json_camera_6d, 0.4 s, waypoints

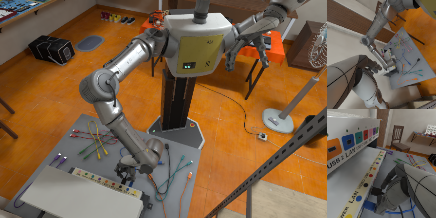R -179 328 851, -15 89 43, -93 -27 24, 9, tips 17 34 121, 18 70 123, 7 49 68, -12 47 60. L 282 -147 614, 7 94 34, 100 -8 2, 104, tips 9 10 133, 25 -112 135, 7 -113 135, -11 -113 131. Base. Camera 923, 4 -65 -76
{"right": {"position": [-0.179, 0.328, 0.851], "rotation": [-0.332, 0.362, -0.871, -0.931, -0.273, 0.241], "gripper": 0.009, "thumb": [0.017, 0.034, 0.121], "index": [0.018, 0.070, 0.123], "middle": [0.007, 0.049, 0.068], "ring": [-0.012, 0.047, 0.060]}, "left": {"position": [0.282, -0.147, 0.614], "rotation": [-0.047, -0.336, 0.941, 0.996, -0.084, 0.020], "gripper": 0.104, "thumb": [0.009, 0.010, 0.133], "index": [0.025, -0.112, 0.135], "middle": [0.007, -0.113, 0.135], "ring": [-0.011, -0.113, 0.131]}, "base": [0.000, 0.000, 0.000]}

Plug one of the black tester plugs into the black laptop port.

{"right": {"position": [-0.177, 0.322, 0.858], "rotation": [-0.317, 0.344, -0.884, -0.933, -0.280, 0.226], "gripper": 0.013, "thumb": [0.017, 0.030, 0.122], "index": [0.017, 0.071, 0.123], "middle": [0.007, 0.047, 0.075], "ring": [-0.011, 0.045, 0.066]}, "left": {"position": [0.282, -0.148, 0.614], "rotation": [-0.047, -0.336, 0.941, 0.996, -0.083, 0.020], "gripper": 0.104, "thumb": [0.009, 0.010, 0.133], "index": [0.025, -0.112, 0.135], "middle": [0.007, -0.113, 0.135], "ring": [-0.011, -0.113, 0.131]}, "base": [0.000, 0.000, 0.000]}
